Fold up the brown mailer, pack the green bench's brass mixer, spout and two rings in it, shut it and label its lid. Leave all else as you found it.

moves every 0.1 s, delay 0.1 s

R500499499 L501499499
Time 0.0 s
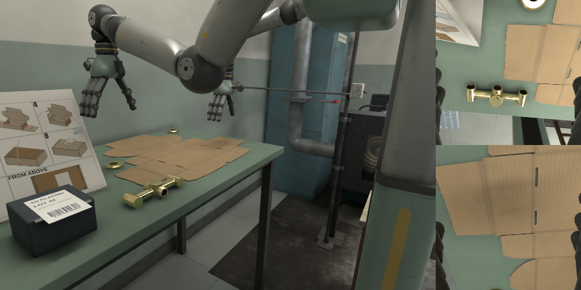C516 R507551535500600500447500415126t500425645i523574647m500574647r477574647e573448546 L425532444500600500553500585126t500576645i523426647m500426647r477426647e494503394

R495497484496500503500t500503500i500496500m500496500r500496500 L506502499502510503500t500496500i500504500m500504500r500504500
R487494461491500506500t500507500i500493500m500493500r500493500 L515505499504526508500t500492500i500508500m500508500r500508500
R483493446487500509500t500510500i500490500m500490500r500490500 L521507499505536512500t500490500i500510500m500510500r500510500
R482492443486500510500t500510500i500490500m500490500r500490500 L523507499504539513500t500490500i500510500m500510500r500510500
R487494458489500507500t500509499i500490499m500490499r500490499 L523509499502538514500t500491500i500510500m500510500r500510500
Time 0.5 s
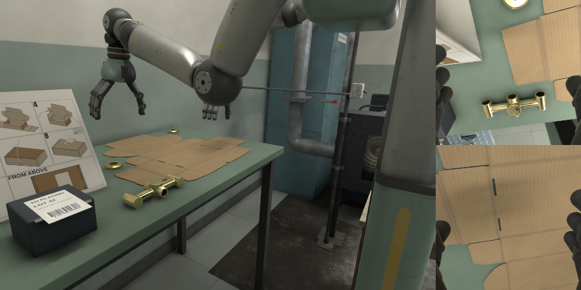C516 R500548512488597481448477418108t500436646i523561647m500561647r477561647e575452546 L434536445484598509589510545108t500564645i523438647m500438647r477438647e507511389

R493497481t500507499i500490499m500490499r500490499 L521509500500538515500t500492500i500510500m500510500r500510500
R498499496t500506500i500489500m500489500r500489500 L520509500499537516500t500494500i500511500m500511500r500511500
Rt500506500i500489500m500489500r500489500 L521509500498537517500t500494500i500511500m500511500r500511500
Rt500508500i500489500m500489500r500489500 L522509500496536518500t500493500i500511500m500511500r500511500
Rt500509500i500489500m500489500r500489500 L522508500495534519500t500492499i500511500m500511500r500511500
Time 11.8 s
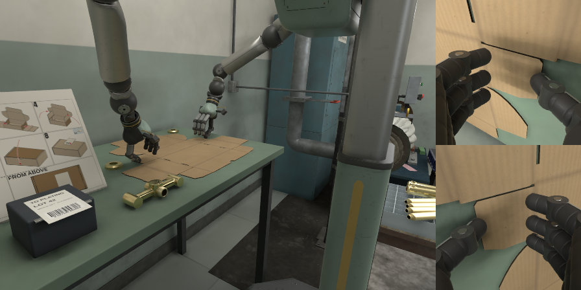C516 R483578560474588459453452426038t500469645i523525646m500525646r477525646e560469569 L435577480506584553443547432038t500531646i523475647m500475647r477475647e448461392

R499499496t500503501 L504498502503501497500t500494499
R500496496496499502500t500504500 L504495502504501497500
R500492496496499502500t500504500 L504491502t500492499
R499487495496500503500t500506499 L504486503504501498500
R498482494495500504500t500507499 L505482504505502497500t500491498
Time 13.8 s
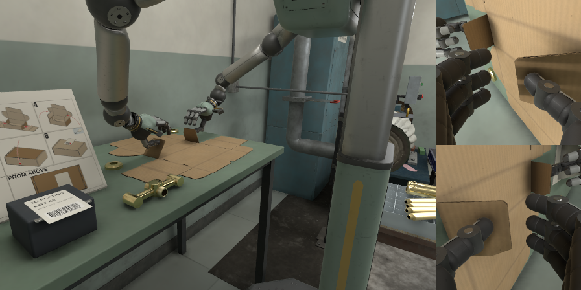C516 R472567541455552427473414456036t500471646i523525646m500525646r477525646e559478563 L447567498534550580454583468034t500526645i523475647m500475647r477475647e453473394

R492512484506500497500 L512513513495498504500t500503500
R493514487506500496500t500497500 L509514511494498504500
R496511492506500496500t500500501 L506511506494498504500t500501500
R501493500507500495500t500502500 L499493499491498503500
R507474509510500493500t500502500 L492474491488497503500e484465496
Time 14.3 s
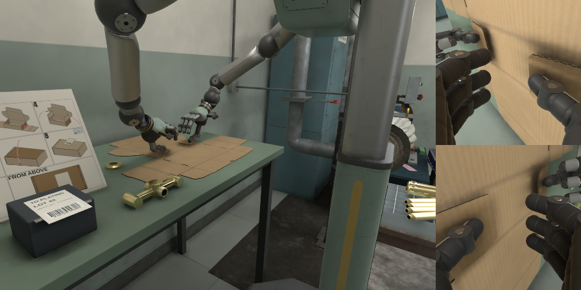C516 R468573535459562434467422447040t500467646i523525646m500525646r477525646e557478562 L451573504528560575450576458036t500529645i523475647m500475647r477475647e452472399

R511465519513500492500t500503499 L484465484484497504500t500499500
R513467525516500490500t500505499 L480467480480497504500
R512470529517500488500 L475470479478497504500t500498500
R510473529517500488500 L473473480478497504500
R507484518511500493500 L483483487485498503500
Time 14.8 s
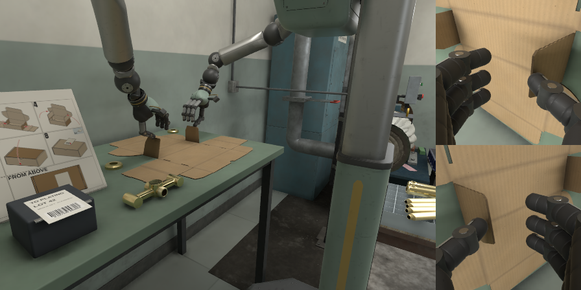C516 R473557549471585455455447428036t500471645i523525646m500525646r477525646e562461573 L441557494520583552450554432036t500528645i523475647m500475647r477475647e445448399

R503495505e493490502
R502499500e493497500
hold
hold
R500499499500500500500
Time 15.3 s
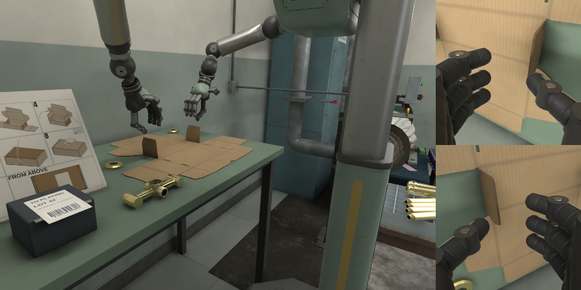C516 R475555552475588460453453425036t500472645i523525646m500525646r477525646e561459574 L438554492518588544450547427035t500527645i523475647m500475647r477475647e444446401

R503499500 L500500496
R518500506499500500500 L499500478500500498500
R535501513 L498500457499500496500e499496470
R544500516499499501500 L498500447499500496500e500492464
R544500516498499501500 L498501447500500496500
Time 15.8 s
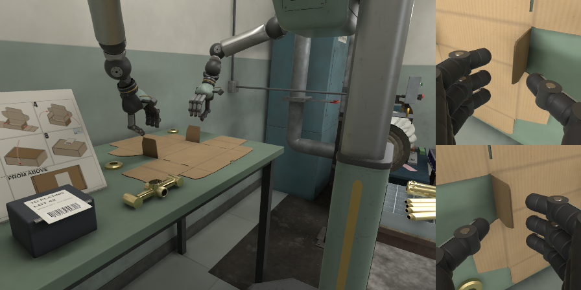C516 R484555556475588460453452425036t500472645i523525646m500525646r477525646e572458578 L437555480521588543452548427035t500527645i523475647m500475647r477475647e444444389

R543503516498500501500 L498503448499500496500
R541506515499500501500 L499506451499500496500
R541514512 L501513455
R541521510 L505521456e508512474
R540527507 L508527459
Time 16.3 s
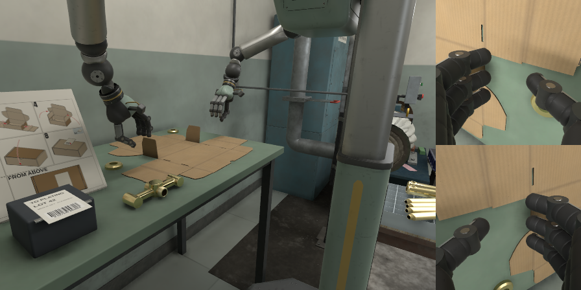C516 R507560565474587458454450426036t500472645i523525646m500525646r477525646e590458580 L438559453526587543454550426035t500527645i523475647m500475647r477475647e448446371

R536529505 L509530464
R523530503 L506531478
R509530501 L502529491
R501524500 L500523499
R500516500 L500517500
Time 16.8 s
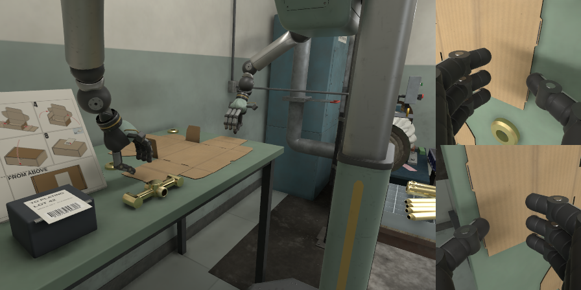C516 R519577568474587457455450426036t500472645i523525646m500525646r477525646e592464578 L441576441526587543454550426035t500527645i523475647m500475647r477475647e451454369

R501507499
R501502498 L502500499500500500500
Lt500501500
hold
R500501497
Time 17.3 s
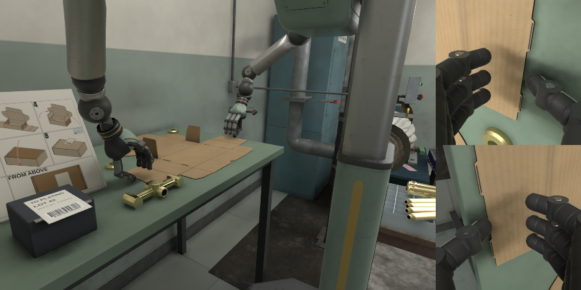C516 R519579568474587458455450426033t500475644i523525646m500525646r477525646e591465578 L441578441526587542454550426034t500527645i523475647m500475647r477475647e451455370

R499500495t500497501 L503499503
R497500492 L505498507
R496500491t500496501 L506498508
R496500491 L505499507
R497500492 L504499504
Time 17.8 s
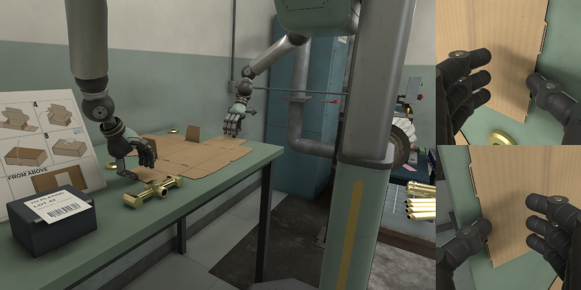C516 R518578566474587458454451426034t500474644i523525646m500525646r477525646e591465578 L443578443526587542455550426035t500528645i523475647m500475647r477475647e450456371

R497501493t500497501 L504500504
Lt500497500
R498501494t500500501 L503500503501500499500
R498499495497499501500 L503497502502500499500t500496500
R499496496497499502500t500501501 L502495502503500498500
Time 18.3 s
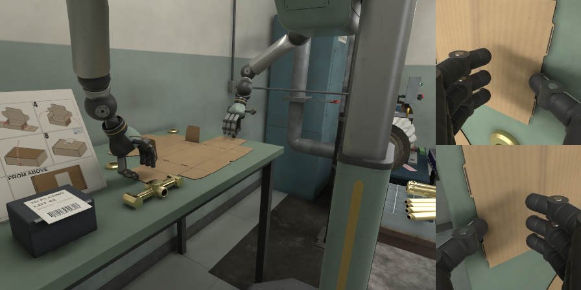C516 R517578565474587458454451426038t500469645i523525646m500525646r477525646e591465578 L443577444526587542455550426038t500531646i523475647m500475647r477475647e450455371

R499493496497500502500t500503501 L502491502503500498500t500494499
R500489497497500502500 L502487501503500498500t500493499
R499484496495500503500t500506499e502492503 L503484502504501497500t500492499
R498481495494500505500t500508499 L503482504506501496500t500492498
R495479491492500506500t500509498 L505479507509500495500t500491498e501495493
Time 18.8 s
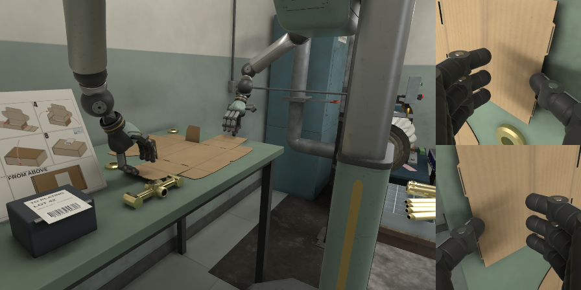C516 R517572565471583453456444429041t500466647i523525646m500525646r477525646e594462579 L443571444529583547457556429038t500531646i523475647m500475647r477475647e451453367

R493478488490499507500t500511498 L508479510511500494500
R490480485488499508500t500513497 L510481513512500492500t500490498
R488484481487499509500t500514497 L512484516513501491500t500490498
R486488478486499509500t500516497 L513488518514501491500t500490498
R486492478486499509500t500514498 L512493516512501491500
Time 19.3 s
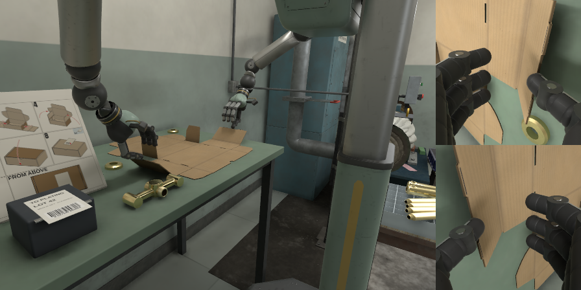C516 R514561560462569439464428441031t500477643i523525646m500525646r477525646e596461579 L447560450538568563464573442027t500520642i523475647m500475647r477475647e453453363

R494494489493500504500 L504494504505500495500t500501501
R504491499501500499500t500499502 L499491493498500501500t500504502
R515488494507500496500t500494502 L510489488491500507500t500507502
R524489483510500494500t500492502 L527491486484500511500t500507502
R527494474511500493500t500492501 L536495488482500513500
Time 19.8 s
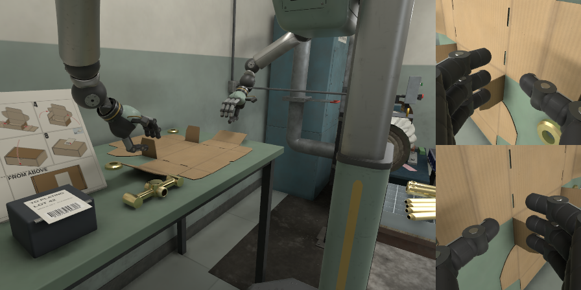C516 R516557556463571440463429440027t500480644i523525646m500525646r477525646e604457580 L450557449536573559463569438030t500522644i523475647m500475647r477475647e454448358

R524500471510500493500t500494501 L537500491482501512500e496490505
R518507467509500494500 L538509497483501511500e491497519
R514514464507500495500 L539516502484500511500e488505530
R514517461506500495500 L542519503485500510500t500501500
R513515463506499496500 L540518503486500509500
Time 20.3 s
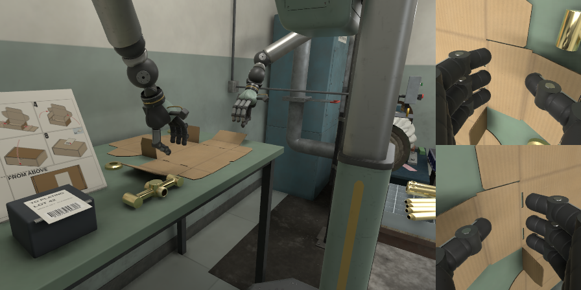C516 R528561539472584453456445429034t500473645i523525646m500525646r477525646e610457579 L472561447519593531451536420034t500526645i523475647m500475647r477475647e450449368

R509509477504499498500 L525510502492500506500
R504503491
hold
L500500498500500500500
L500500499
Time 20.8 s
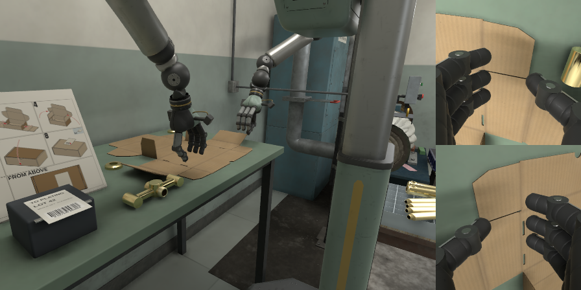C516 R531565531474587457455450426034t500473645i523525646m500525646r477525646e609459579 L480565448513597521449525417034t500527645i523475647m500475647r477475647e448451376

hold
hold
R500514498500501500500 L499514499
R499527497 L497528498500501500500
R499527497 L498528498
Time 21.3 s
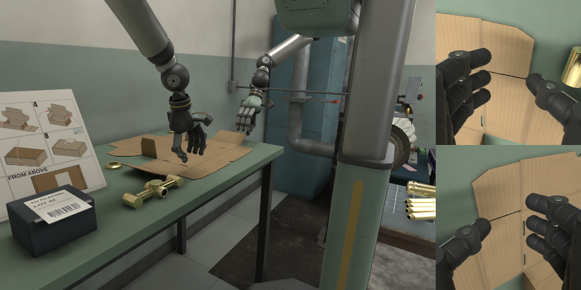C516 R531569531474587457454450427034t500473645i523525646m500525646r477525646e607462578 L480570448513597521449524417034t500527645i523475647m500475647r477475647e448455378

R499521498 L499521499e501509509
R501516498 L500516498e501507508
R502512499 L501511499
L501506499
R501502499
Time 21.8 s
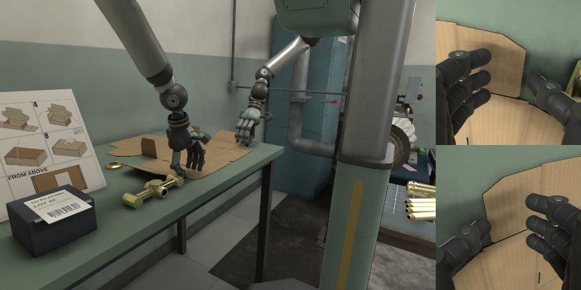C516 R530579531474587457454450426032t500475644i523525646m500525646r477525646e605466577 L479580447513597521449524418034t500527645i523475647m500475647r477475647e449459380

Rt500497501
hold
Rt500496501
Rt500495501 L500501500t500502501
Rt500494502 L500503500
hold
Rt500494502
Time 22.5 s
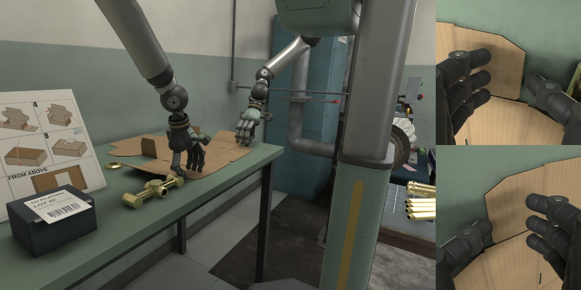C516 R530579531474587458454450426032t500475644i523525646m500525646r477525646e604467577 L479580447512597520449524418033t500526644i523475647m500475647r477475647e449459381

Rt500493502 Lt500503501
hold
R500501498 L501502500501500499500t500504501
R498500495t500492502 L502500502505500497500
R496499492 L503499504509500494500
R495500490t500493502 L504499505511500492500
R495501490t500494502e492503500 L504499505512500492500t500502501
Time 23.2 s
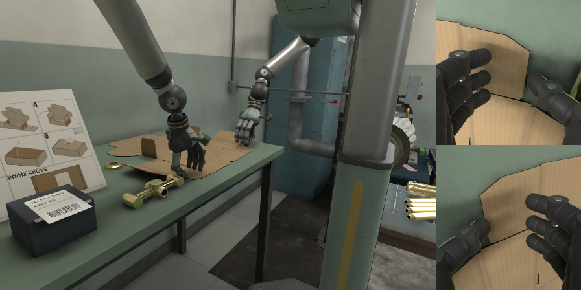C516 R529578529474587458454450426036t500472645i523525646m500525646r477525646e604467576 L480579449517595528450532420035t500528645i523475647m500475647r477475647e450459375

R496501491t500495502e493502500 L504500503511500493500
R497502492e495502500 L504500503509500493500
Rt500499501e496504499 L504501503507500495500t500499501
Rt500501501 L504502502505500497500t500498501
R499502495497500502500t500502500 L503501502504500497500t500497501
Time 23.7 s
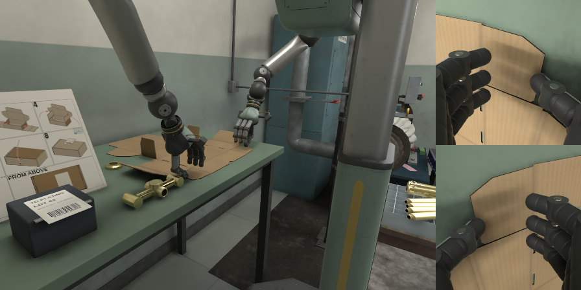C516 R528577528474588459454452426040t500468646i523525646m500525646r477525646e602467577 L480578449525588541454548425038t500531645i523475647m500475647r477475647e452459369

R499500496496500502500t500503500 L503499501504501497500t500496501
R499497496496499502500t500504500 L503496501504501497500t500495501
R500493496496499503500t500505500 L503493502504500497500t500495500
R499487496496500503500t500506499 L504487503504500497500t500493499
R499483495495500504500t500509499 L504482503505500497500
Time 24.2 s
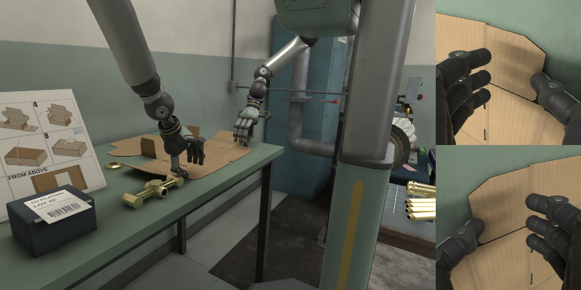C516 R528576528473585456455448428041t500466646i523525646m500525646r477525646e604465577 L480576449528585544455552428039t500532647i523475647m500475647r477475647e453458365

R497480492493500505500t500510498 L505480505508500495500t500491498
R495479490490500507500t500512498 L507479508510500493500t500490498
R493479487487500509500t500513498 L509479511513500491500t500488497
R491482484485500510500t500515497 L511481514515501490500t500487497
R489486481483499511500t500516497 L513486517517501489500t500486497e503508499
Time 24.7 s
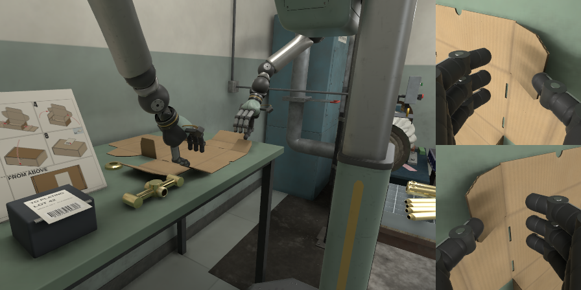C516 R527565526465575445460434436041t500467646i523525646m500525646r477525646e610461577 L481565451535575556461566436039t500532646i523475647m500475647r477475647e456455358

R488492480482499512500 L513492518517501488500t500489498e502513504
R491499484485500510500t500505500 L510499513514500490500e503516504
R493502488489500507500t500498501 L508502510511500493500t500502502e503516505
R495505489492500505500t500494502 L508505509508500495500t500506503e501515510
R495508489495500504500t500490503 L508508509505500497500t500510504e501515511
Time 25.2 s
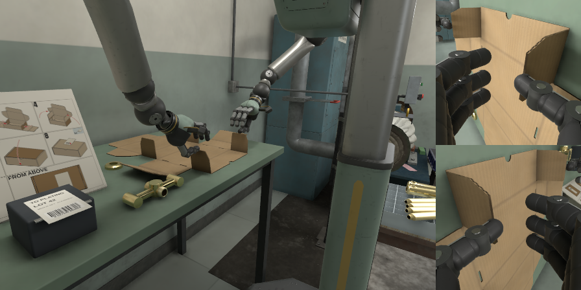C516 R522562518456554428471416455021t500487641i523525646m500525646r477525646e609467576 L486562459545553572472585455021t500514641i523475647m500475647r477475647e457462360

R492511485t500486505 L510511513502500498500t500515504e501516513
R490512482t500482506 L513513516t500519505e500515516
R488509481501500499500t500485504 L514510519499500501500t500518504e498511517
R489508482503500498500t500489502 L512508517497500502500t500513502
R491510483505500497500t500492501 L512510515496500503500
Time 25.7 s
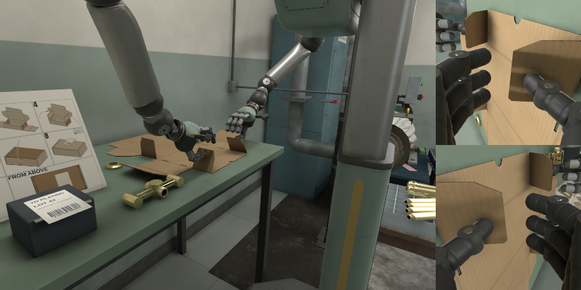C516 R516567508455552428472415456036t500471646i523525646m500525646r477525646e603474573 L492568468545552572472585455037t500530646i523475647m500475647r477475647e456469368

R492513485506500497500 L511513513495500504500
R493515488506500497500t500497500 L509515510494500504500t500502500
R495511492506500496500t500499500 L506511507494500504500t500499500
R502490502508500494500t500501500 L499490497491500506500t500498500
R508468511512500491500t500502500 L493468488488500509500t500498500
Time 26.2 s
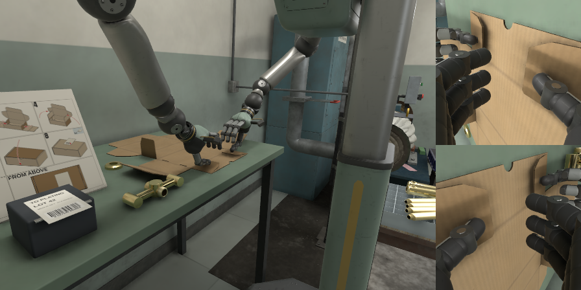C516 R514573504459563434467422447040t500468646i523525646m500525646r477525646e598476573 L495573473542563566467578447040t500532646i523475647m500475647r477475647e455469374

R513459516517500488500t500503499e504465517 L489459482483500512500t500498500e485457492
R514460518521500486500t500504499e495467515 L488461479479500514500t500496499e485457503
R512472516524501488500e486479510 L489472483479499517500t500496499e487468517
R507483513526502490500 L491484488481499520500e487478533
R504495508527502493500t500502500 L493495492483498523500
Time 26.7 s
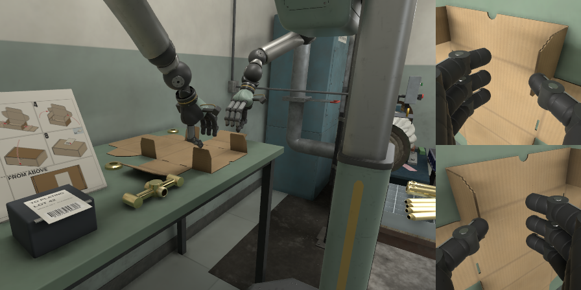C516 R520555514474591468452460422036t500471645i523525646m500525646r477525646e594462579 L489555463518591537451541423036t500528645i523475647m500475647r477475647e447451378

R501503505527503495500 L495503496485497524500
R501506502528503496500 L498506498486497525500
R500505502527503497500e427514481 L498506499487497524500
R499503501517501499500e447505485 L498503500492498516500
R499501500507500500500
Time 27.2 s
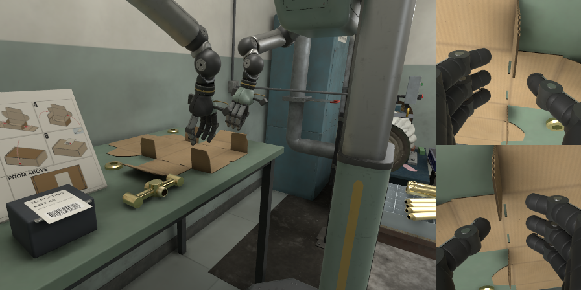C516 R520557517478597510448497415035t500473645i523525646m500525646r477525646e567468572 L486557462481597515447503416035t500528645i523475647m500475647r477475647e447452413

hold
hold
hold
L501500500
R501503499t500504500i500497500m500497500r500497500 L501504500t500497500i500504500m500504500r500504500
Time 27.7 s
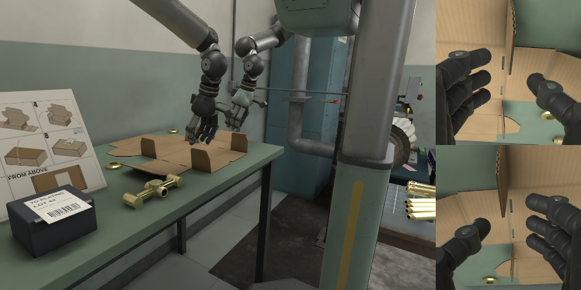C516 R520557517478597514447500415035t500473645i523525646m500525646r477525646e565468572 L486557461478597514447500415035t500528645i523475647m500475647r477475647e447453415

R502510498t500505500i500496500m500496500r500496500e497497500 L502510499t500495500i500505500m500505500r500505500
R502516498t500505500i500496500m500496500r500496500e497498500 L503516498i500505500m500505500r500505500
R501519498t500505500i500496500m500496500r500496500e502504499 L502520498t500495500i500506500m500506500r500506500
R502520498t500505500i500496500m500496500r500496500 L501519499t500495500i500505500m500505500r500505500
R501517499t500505500i500496500m500496500r500496500 L501516499t500495500i500506500m500506500r500506500
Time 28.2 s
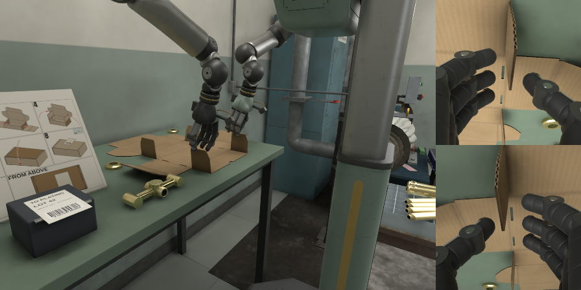C516 R520565517478597514447500415024t500479645i523520646m500520646r477520646e565470571 L486565461478597513447500415024t500523645i523481647m500481647r477481647e449458414

R501511500t500505500i500496500m500496500r500496500 L501512499t500495500i500506500m500506500r500506500
R501506499t500505500i500496500m500496500r500496500 L501507499t500495500i500506500m500506500r500506500
R501502499t500505500i500496500m500496500r500496500 Lt500495500i500506500m500506500r500506500
Rt500505500i500496500m500496500r500496500 Lt500495500i500506500m500506500r500506500
Rt500505500i500496500m500496500r500496500 Lt500495500i500506500m500506500r500506500
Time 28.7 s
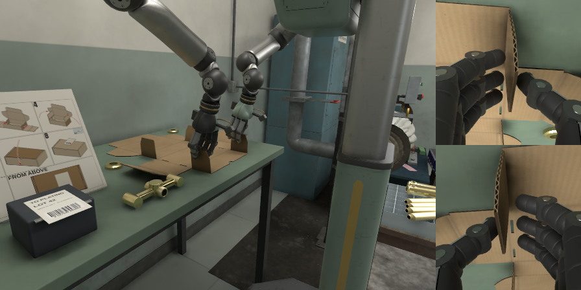C516 R520570517478597514447500415012t500485645i523515646m500515646r477515646e567471570 L486570461478597513447500415008t500516645i523490647m500490647r477490647e449461414

Rt500505500i500496500m500496500r500496500 Lt500495500i500506499m500506499r500506499
R500499499499500499500t500505500i500496500m500496500r500496500 L500499500t500495500
R499499500498500498500t500505500i500496500m500496500r500496500 L499499501499500498500t500496499
R497498502497500495500t500505500i500495500m500495500r500495500 L497499502496500495500t500488494i500507497m500506497r500506497e497493500
R494498504495500491500t500500499i500495500m500495500r500495500 L495498503494499491500t500481489i500511495m500510495r500510495
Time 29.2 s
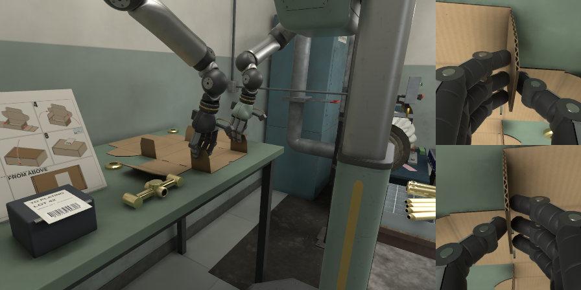C516 R520570517481597512447500415001t500491645i523510647m500510647r477509647e566470571 L486570461481597512447500415000t500512645i523494647m500494647r477495647e449459414

R492498504493500489500t500505497i500498499m500498499r500498499 L493498504493500489500t500479488i500512494m500512494r500511494
R492499505492500487500t500514493i500495497m500495497r500495497 L492498504492500487500t500479489i500513494r500512495
R492499506491500486500t500523488i500491495m500492496r500492496 L492498505491500487500m500512495
R492500505491500486500t500523487i500489494m500490495r500490495 L491500505490500487500e500494508
R492502506491500486500m500489495e479494493 L491502505490500486500e502496513
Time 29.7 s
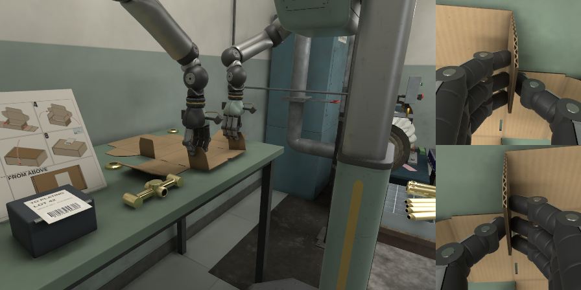C516 R516569519504600498448500415000t500493644i523508646m500508646r477508646e558467569 L482569463503600498447500415000t500510644i523495647m500495646r477496646e448455414

R491503506491500486500t500521488e473491491 L490504506490499486500
R490505507491500486500e470491488 L489505506490499486500
R490506507490500485500e468496483 L489507506490500485500
R491506507493501489500e476500485 L490508506492500489500
R492507506499501497500 L492508505497500497500
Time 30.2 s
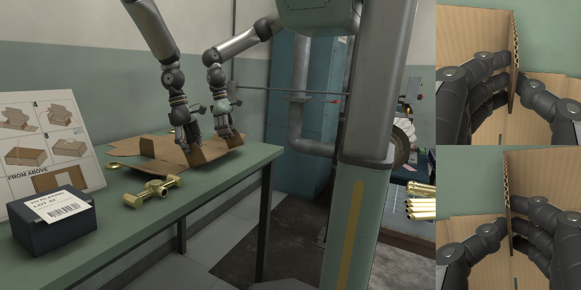C516 R511569522529594482448499415000t500494644i523508646m500508646r477508646e545463563 L477568467529594483447501415000t500510644i523495647m500496646r477496646e450455423

R494507506502500503500 L493509503501500503500
R495508506504500505500 L493510502503500506500
R494509506504500505500t500519489i500489496m500488495r500487494 L492511503504500506500
R493510506504500505500 L492512503504500506500
R493511506504500505500 L492513503503500506500
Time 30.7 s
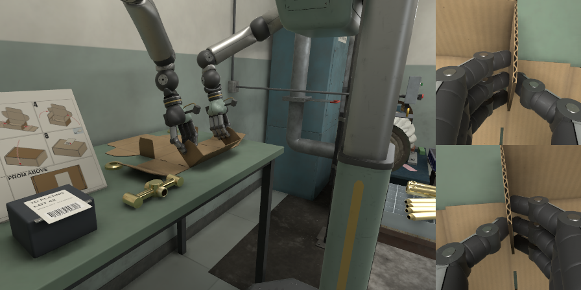C516 R507570524525595484447499415000t500494643i523508645m500509646r477509647e545463563 L473570470526596485448501415000t500510644i523495646m500495646r477495647e450455423

R495511506504499505500 L493513502503500505500
R496510505504499505500 L495513501503500505500
R497511503505500505500 L495513499503500506500
R497511503505500506500 L496513499503501506500
R497511503504500506500t500518490r500485493 L496514499503501506500
